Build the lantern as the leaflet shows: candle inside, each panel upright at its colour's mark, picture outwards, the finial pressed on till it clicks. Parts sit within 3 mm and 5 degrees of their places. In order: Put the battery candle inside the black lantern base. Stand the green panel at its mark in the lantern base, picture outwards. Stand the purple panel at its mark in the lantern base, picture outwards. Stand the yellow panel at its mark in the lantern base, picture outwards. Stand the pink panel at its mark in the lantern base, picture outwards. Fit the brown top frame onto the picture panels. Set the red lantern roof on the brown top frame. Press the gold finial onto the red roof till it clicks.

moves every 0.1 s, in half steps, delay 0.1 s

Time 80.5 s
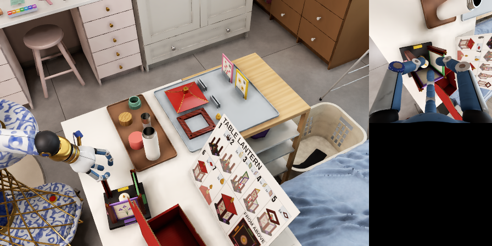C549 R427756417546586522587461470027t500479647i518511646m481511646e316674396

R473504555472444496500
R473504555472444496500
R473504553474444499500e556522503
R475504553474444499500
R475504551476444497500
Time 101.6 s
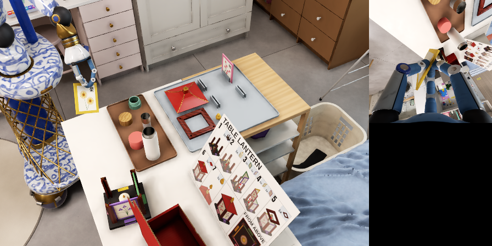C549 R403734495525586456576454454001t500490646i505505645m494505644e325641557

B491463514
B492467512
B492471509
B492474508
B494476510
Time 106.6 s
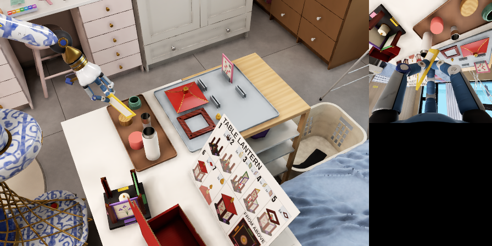C549 R427734475545588484553487584001t500490646i505505645m494505644e329640462

R517494398467458536500
R516496404472460544500
R517496411479464552500
R515496417487468555500
R516496420495470557500
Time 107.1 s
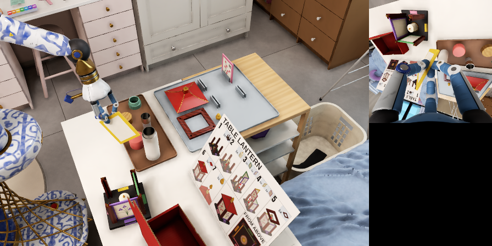C549 R431733448517595474517523596001t500490646i505505645m494505644e341643461

R516496420501470557500
R516496415510468557500
R516498415515470555500
R515506421518472547500
R512516433518476539500
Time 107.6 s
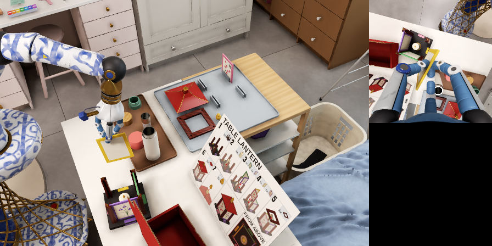C549 R434732426474594480479514597001t500490646i505505645m494505644e367658454

R505524459511486525500
R501526483
R498518499499498502500
R499510502
R500504500
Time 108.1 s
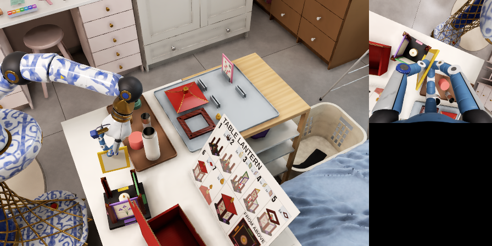C549 R434738419461591484469503595001t500490646i505505645m494505644e379671446

hold
hold
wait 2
R498502499
R498506499
R496510498
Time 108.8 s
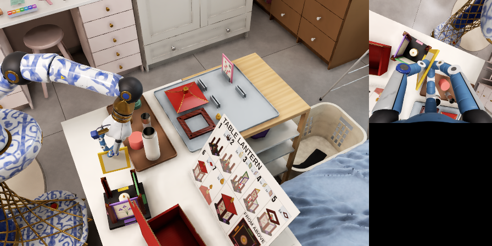C549 R434739419461591484469503595001t500490646i505505645m494505644e379671446

R497510497
R497510497
R499512497
R498512499
R498510499i484488488
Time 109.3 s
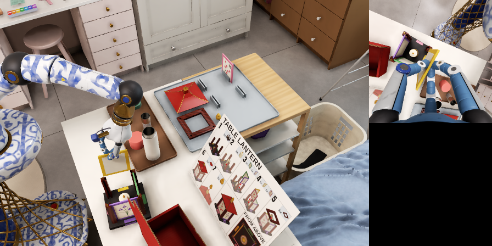C549 R434742418461591484469503595001t500490646i505505645m494505644e379671446

R498510499
R500510500
R500508500
R500508500
R500506500
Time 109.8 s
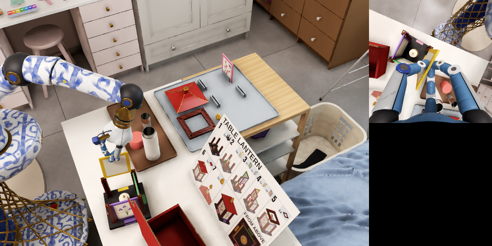C549 R434744418461591484469503595001t500490646i505505646m494505644e380671446

R500504500
R499504502
R499508502
R500510500
R498508499501502498500
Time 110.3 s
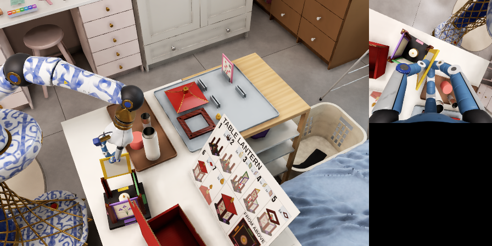C549 R434746418461591484469503595001t500490646i505505646m494505644e380672446

R496508500
R494508499500500496500
hold
R498500499
hold
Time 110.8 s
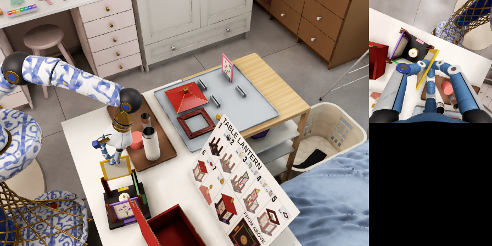C549 R434749418463592484469504595001t500490646i505505646m494505644e379671446

hold
R495518498502500495500
R492538499503500493500
R494554499
R498562499501500498500
R500568500
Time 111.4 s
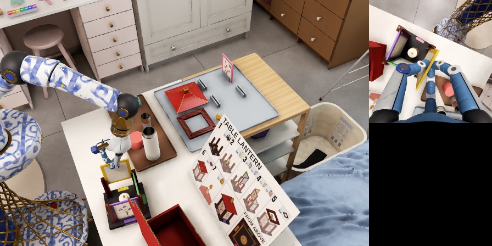C549 R433756418466593486470504595001t500490646i505505646m494505644e379670446

R500564500
R500556500
R501544498
R500530500
R500520500t500513493i488491491m512492492
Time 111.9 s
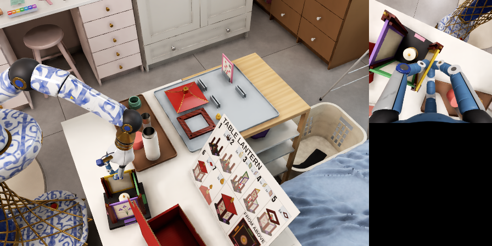C549 R433772418466593486470503595001t500489646i505505646m494505644e383676445

R500510500t500504498i496497498m504497498
Rt500499500i501500500m499500500
Rt500499500i501500500m499501500
Rt500498500i501501500m498501500
Ri502501499m498501499
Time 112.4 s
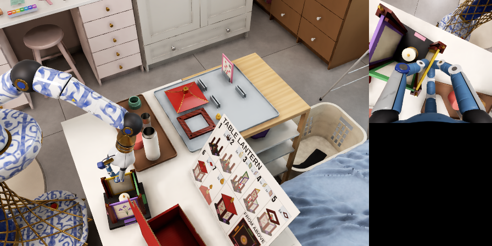C549 R433774418466593486470503595005t500487647i507506646m493506645e384677445

Rt500495499i507503499m495502500
Rt500494500i510504500m494502501
Rt500495500m494502502
Ri505502501
Rm497501501
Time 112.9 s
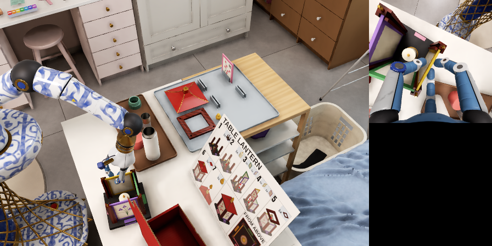C549 R433775418466593486470503595018t500481647i515509646m487508645e384677445

hold
hold
R499476502
R498452504
R493436521499490493500
R490434542497476488500t500498500i502501500m497502500
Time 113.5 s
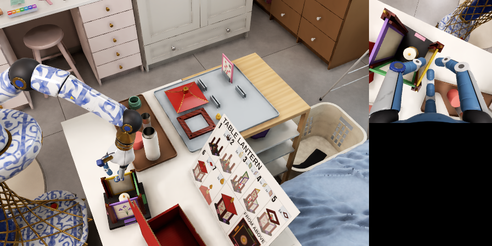C549 R433770419466593486470504595022t500481647i516510646m484509646e382675445

R485454570494462480500e437424553
R482484586492452474500
R479498591491446472500
R480498590491446470500
R479498591493446471500
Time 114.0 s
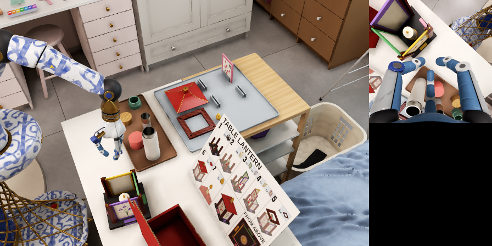C549 R430761436492596473440518578027t500479647i518511646m481511646e365657457

R480500594492446474500
R480500599490444483500
R481500603491444491500
R483498604489448500500
R484498605488450503500
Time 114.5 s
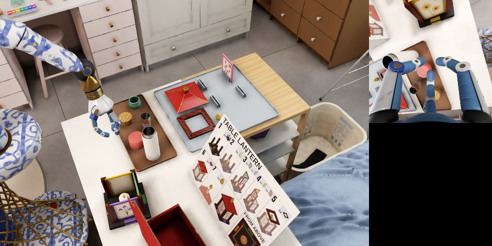C549 R426760462526592470415536538027t500479647i518511646m481511646e350648466

R483500604488450503500
R483500604487450501500
R481498603487452501500
R483498604487452499500e487506538
R484498600489454500500
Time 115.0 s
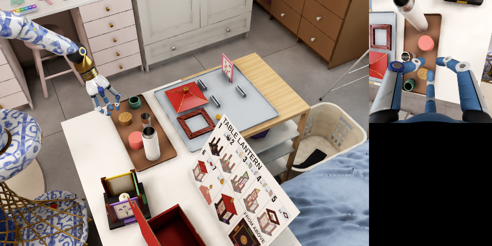C549 R422760490537589474407536491027t500479647i518511646m481511646e347649475

R483498593489458500500
R487500573492468499500
R492498549494480499500
R496500524497490501500
R499500508500496500500
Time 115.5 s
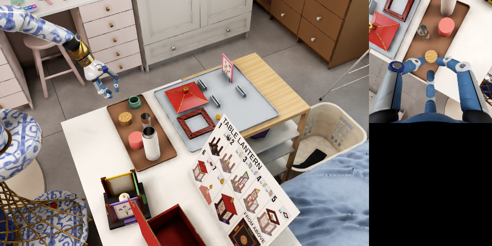C549 R419760512545587479415534459027t500479647i518511646m481511646e346651483

hold
hold
hold
B499502498
B497505494
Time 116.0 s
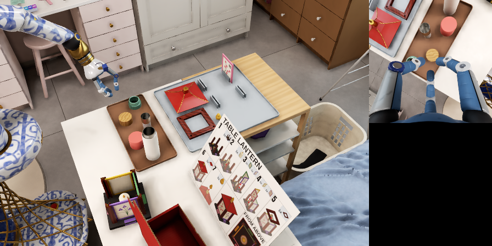C549 R419760513545587480416534457027t500479647i518511646m481511646e346651483

B495509488
R495496498 B493515480
B492524470
B490533459
B489542447
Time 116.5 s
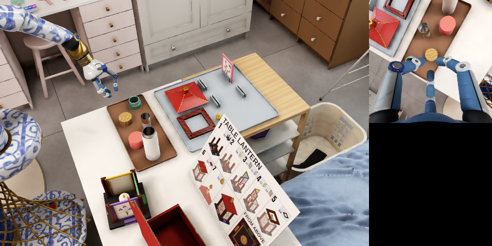C549 R418760512545587479416533458027t500479647i518511646m481511646e343650482

B487549439
B485552438
B482543451
B482535457
B482532455
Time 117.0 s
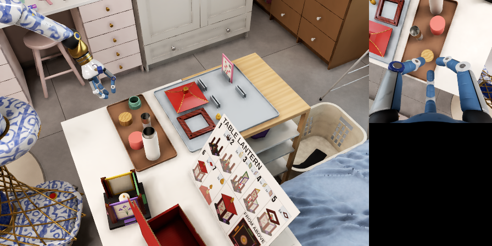C549 R416760509541587472410534474027t500479647i518511646m481511646e334648491

B481533453
B480535451
B480538449
B480540448
B480541447
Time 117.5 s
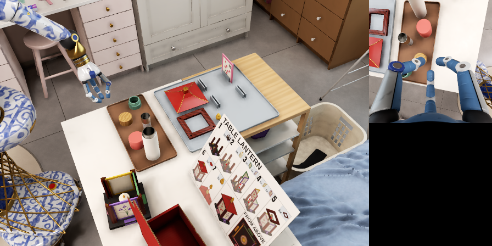C549 R411760503535587465406534491027t500479647i518511646m481511646e327648501

B480542446
B480542446
B480542447
B481541448
B481540449
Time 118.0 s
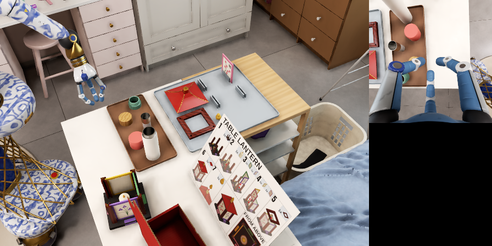C549 R405760500527587459406534509027t500479647i518511646m481511646e323648514

B482539451
B482537453
B483534456
B484532459
B486530462
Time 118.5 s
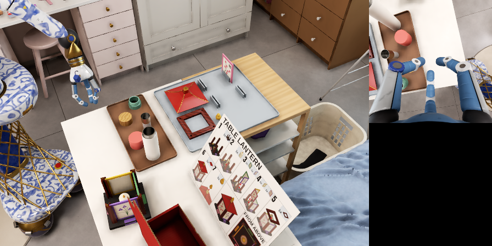C549 R400760499520587454409534525027t500479647i518511646m481511646e321648526

B484526462
B485523467
B488519473
B492516479
B495513484
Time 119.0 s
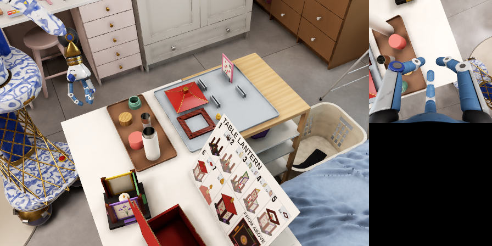C549 R395760498514587452413534536027t500479647i518511646m481511646e321648533

B497511489
B498507493
hold
B501503499
B502508497
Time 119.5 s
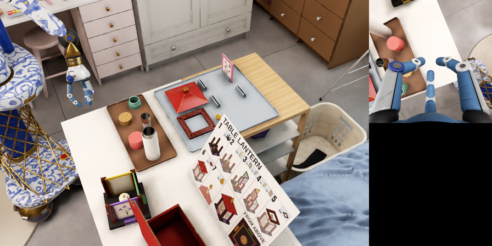C549 R395760497512587452414534539027t500479647i518511646m481511646e321648535

B504515493
B505520490
B507525487
B508530485
B509534482
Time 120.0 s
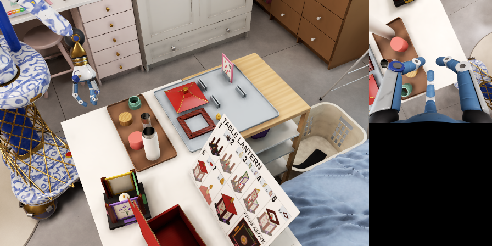C549 R401760498511587452416534542027t500479647i518511646m481511646e328648539

B510538479
B510544479
B513550476
B517553475
B517555474
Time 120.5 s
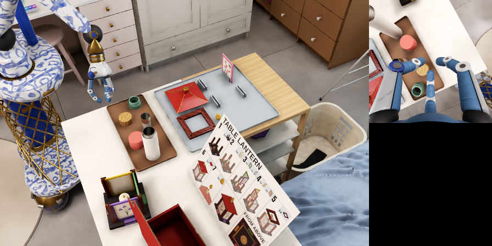C549 R416761502506587451419533548027t500479647i518511646m481511646e349651548

B515556474
B516558472
B517560471
B518561470
B517560470
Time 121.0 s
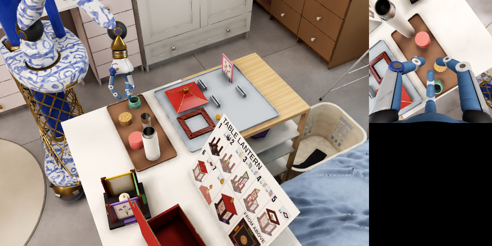C549 R436760506502587450425534556027t500479647i518511646m481511646e374651557

B517559471
B517559472
B517558472
B516555473
B514552474
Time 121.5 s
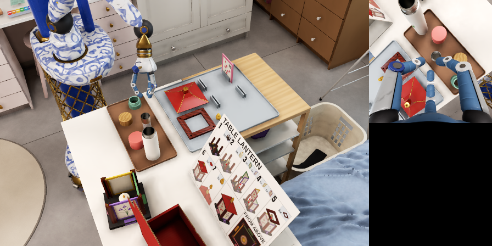C549 R457760506497587450431534564027t500479647i518511646m481511646e401651564

B513550475
B513547477
B512543480
B511538482
B509533484
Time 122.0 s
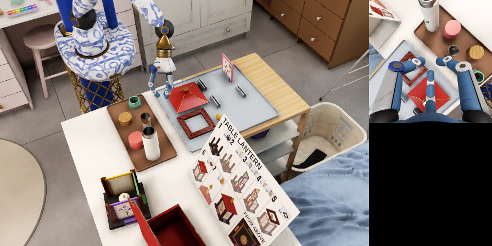C549 R474760505492587451437534570027t500479647i518511646m481511646e424651568

B507528486
B506523488
B505517491
B503511495
B501505498
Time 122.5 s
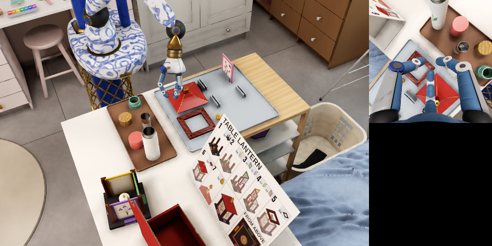C549 R482760504490587451440534572027t500479647i518511646m481511646e436651569

hold
hold
hold
hold
R510500513500492503500
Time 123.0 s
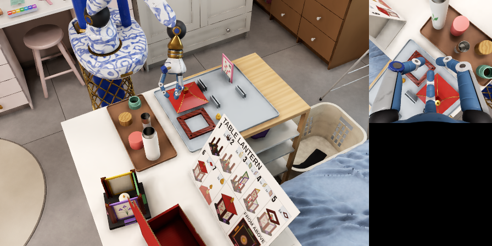C549 R482760504490587451440534572027t500479647i518511646m481511646e437651569

R523502527498484506500
R536502542498476509500
R545504553499470512500
R547504557498466513500
R550504560496466512500
